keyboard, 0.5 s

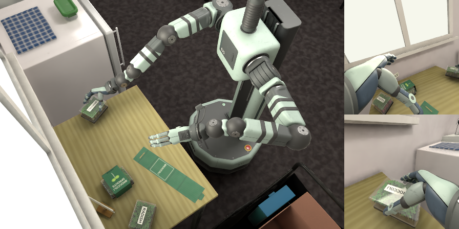R -386 1216 784, -38 63 -68, -87 1 50, 81, tips 13 -11 103, 17 83 106, 4 83 105, -10 83 102. L -30 1001 520, -61 70 37, 75 38 53, 81, tips 12 31 88, 18 -110 90, 3 -110 91, -11 -111 88. Base. Camera 1297, 0 86 52, 100 0 0

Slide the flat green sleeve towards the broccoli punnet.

R> x14 L> d4 f51 s17 k15 e10 l7
